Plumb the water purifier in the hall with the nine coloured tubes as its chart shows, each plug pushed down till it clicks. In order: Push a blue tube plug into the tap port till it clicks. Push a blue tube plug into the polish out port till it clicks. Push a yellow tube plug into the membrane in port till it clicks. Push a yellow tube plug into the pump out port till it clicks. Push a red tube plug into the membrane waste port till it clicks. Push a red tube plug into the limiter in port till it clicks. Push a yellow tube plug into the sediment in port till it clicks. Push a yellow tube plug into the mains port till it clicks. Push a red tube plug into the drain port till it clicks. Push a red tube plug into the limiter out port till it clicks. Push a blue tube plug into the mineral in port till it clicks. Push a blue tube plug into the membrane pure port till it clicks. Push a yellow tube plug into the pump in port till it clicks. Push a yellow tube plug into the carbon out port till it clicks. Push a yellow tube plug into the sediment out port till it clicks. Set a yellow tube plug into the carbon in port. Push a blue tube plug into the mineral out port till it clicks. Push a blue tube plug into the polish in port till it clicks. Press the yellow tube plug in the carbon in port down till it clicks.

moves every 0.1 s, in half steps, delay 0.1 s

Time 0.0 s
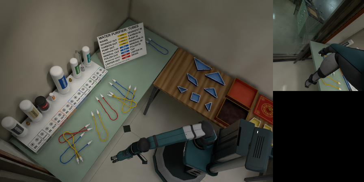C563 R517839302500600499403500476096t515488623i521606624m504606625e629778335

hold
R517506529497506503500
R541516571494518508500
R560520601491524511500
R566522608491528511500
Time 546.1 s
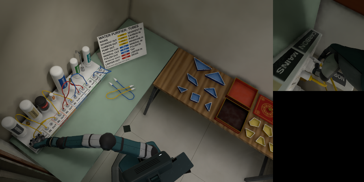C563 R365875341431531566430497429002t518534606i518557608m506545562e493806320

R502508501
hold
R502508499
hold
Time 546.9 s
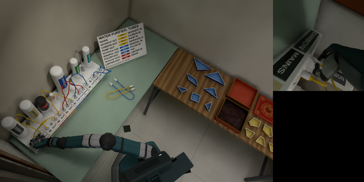C563 R365875341431531566430497429002t518534606i518557608m506545562e493805320

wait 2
R502502499
R502498501
R506496500
R508496500
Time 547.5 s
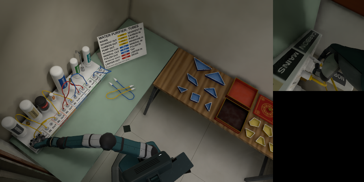C563 R365875341432531566430498429002t518534606i518557608m506545562e493805320

R506498498
R502502499
R502504499
R502504499
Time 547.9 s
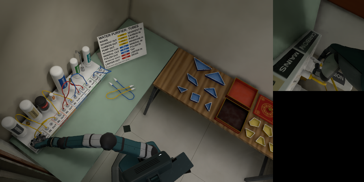C563 R366874340432531566430498429002t518534606i518557608m506545562e494804320

R502504499
hold
R502502499
R502502499
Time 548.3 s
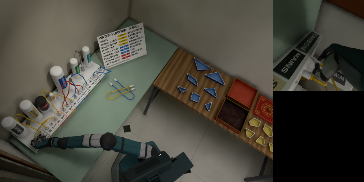C563 R367875340432531566430498429002t518534606i518557608m506545562e493804320

R502504499
R502506499
hold
hold
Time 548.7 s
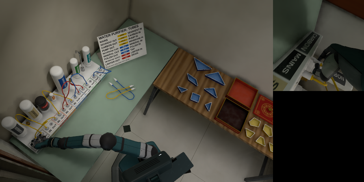C563 R367876340431531566430497428002t518534606i518557608m506545562e493805320

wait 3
R500504500495500491500
R499506498491502484500
R501504498489504482500
R503504497485504484500
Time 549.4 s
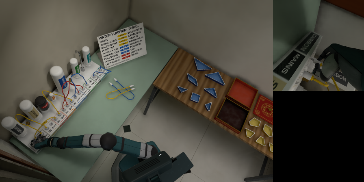C563 R366876340434536565430499429002t518534606i518557608m506545562e494804320

R505506496483506484500
R505506496484506486500
R505506496484506486500
R505504496484508486500
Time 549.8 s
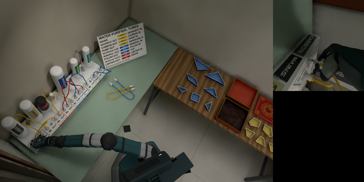C563 R367877340441552562426498432003t517534607i518557609m506545562e494803320

R503504497489506491500
R504504499
R504504499499500498500
hold
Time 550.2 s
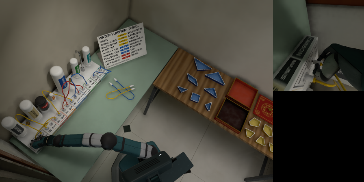C563 R367877339446558560424497435003t517534607i518557609m506545562e494804320

hold
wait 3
R502510499497502503500
R502518499493504506500
R502524499495504504500
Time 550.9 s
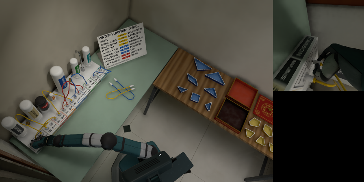C563 R367878339445558560424494436003t516534607i518557609m506545562e494804320

R502526499
R502526499499500498500
R501524498
hold
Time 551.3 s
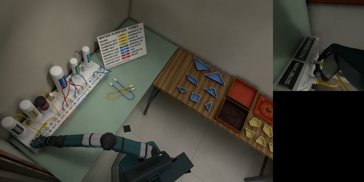C563 R367880339445558560423492436003t515534607i518558609m506545562e493805321

hold
hold
hold
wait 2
R504506499
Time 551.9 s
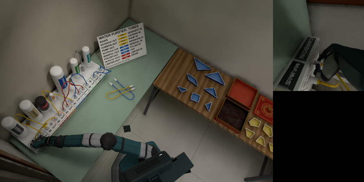C563 R367880339445558559423492436003t514534606i518558609m506545562e493805320

R504496499
R502494499
Rt505515492i504482486
hold
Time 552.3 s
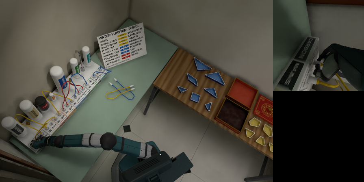C563 R367880339445559559423493436003t515534607i518557609m506545562e494804320

R504496499
R504496499
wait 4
Rt502508496i501490494
Rt499500500i500499500
Rt500498500i500502500
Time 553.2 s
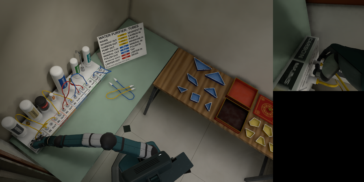C563 R367879339445559559423493436003t516533607i518557609m506545562e494804320

Rt500495501i500504499
Rt500491500i500511499m500499503
Ri499509499m500499506
Rt501498499i499505499
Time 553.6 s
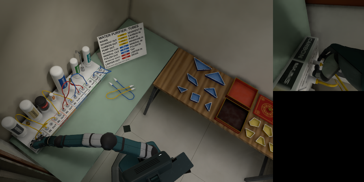C563 R368879339445559559423493436013t516527608i518565608m506545564e494804320

Rm500500506
R503496497m500500506
R510490491m500499505
R515484485500498500500
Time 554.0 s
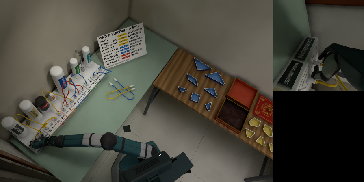C563 R368879339445559559423493436015t517526607i517567608m506544571e494803320

R516480483
R519480480500498500500m500500501
R523472477500496500500
R535468471500496500500
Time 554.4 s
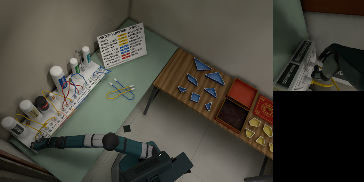C563 R371875335444559558424492435014t517526607i517567608m506543574e497799319

R550464463500494500500
R546470466
R524486483
hold
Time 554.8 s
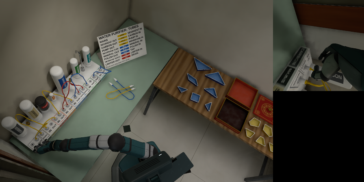C563 R380868328442558556427492432014t517527607i517567608m506543574e505791316

hold
R500498500500500500500
hold
R507498496t499494500i499506500
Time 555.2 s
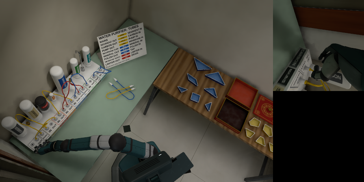C563 R380868327442559556427492432014t517527607i517567608m506543574e506790316

R544490473500496500500t498487506i498517509
R585480457500494500500t499483513i498519517
R607478482499498498500t500482517
R607486525500506494500t502488511
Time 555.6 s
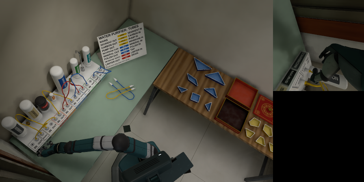C563 R389866322440559555429492430033t515515613i515583618m506543574e513785314

R598494566500512492500t500494505i500503502
R590494589499518490500
R585496600497522490500
R584496605497524490500t500499500
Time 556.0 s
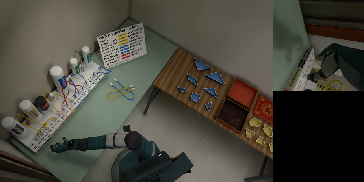C563 R413863335448562559423496437048t516504624i515590625m506543574e532775317

R586498604497524490500t499499500
R592498603499524490500
R595498600497524490500
R597498597497526490500
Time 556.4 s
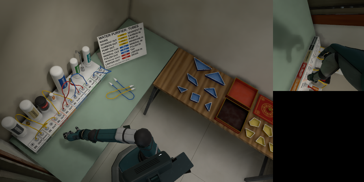C563 R429863352461565565414499449049t515503624i515591625m506543574e541772319

R597500597497528490500
R597500597495528491500
R599498599495530491500
R599498599496532493500
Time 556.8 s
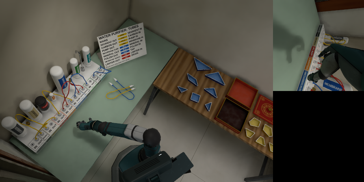C563 R450863371477569569406503466049t515503624i515591625m506543574e551770318

R599500599496532493500
R599500599495532491500
R601500598495532491500
R601498600496534493500
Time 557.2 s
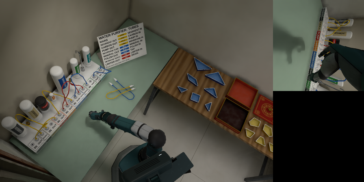C563 R470864390496573569401507487049t515503624i515591625m506543574e557769317

R601498600494534493500
R601498600494534493500
R603502599494534493500
R605506599495534495500
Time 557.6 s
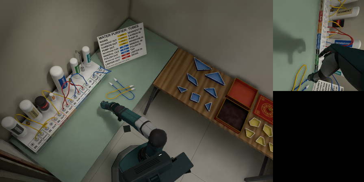C563 R491863408515575564401512510049t515503624i515591625m506543574e558769319

R603516597495532495500
R602528596495530495500
R602540594493530496500
R599548590493528496500
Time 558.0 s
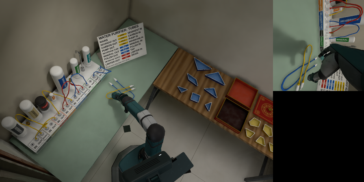C563 R511867427531578555406516531049t515503624i515591625m506543574e556770327

R596554587493526498500
R590554580495524497500
R560534551498514499500
R527512521
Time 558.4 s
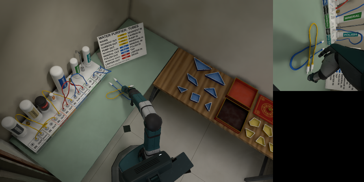C563 R532879445543580542415520548049t515503624i515591625m506543574e554775345

hold
hold
hold
hold
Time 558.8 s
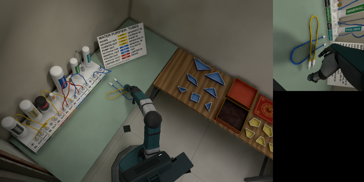C563 R533880446543580542415520549049t515503624i515591625m506543574e554775346

hold
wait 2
R512506505500504500500
R524514512500506500500
R531516514500506500500
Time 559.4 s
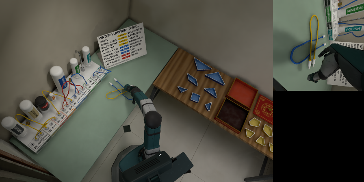C563 R534880447543580542416520550049t515503624i515591625m506543574e554776346

R531516514500506500500
R529514515500508500500
R529516515500508500500
R529516515500506500500
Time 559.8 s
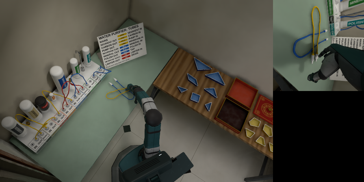C563 R541883450545580539418520554049t515503624i515591625m506543574e555777350

R527514513502506499500
R517520508
R506524507
R493516521
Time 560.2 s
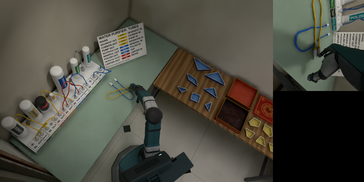C563 R546887452547580538420519557049t515503624i515591625m506543574e556779353

R484506538500498500500
R476500540500496500500
R474500534500496500500
R476500532500496500500
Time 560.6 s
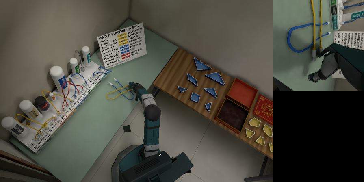C563 R543889458546580538420520556049t515503624i515590625m506543574e555782359

R477496529
R486486516
R494474502
R489470497504498501500
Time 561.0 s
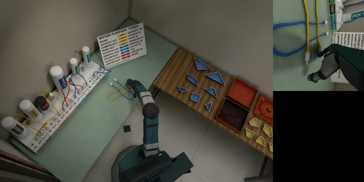C563 R539888464546580539419520555049t515503624i515590625m506543574e553784362

R479474500509498504500
R474480503511496503500
R472482504511496503500
R468488503510496505500
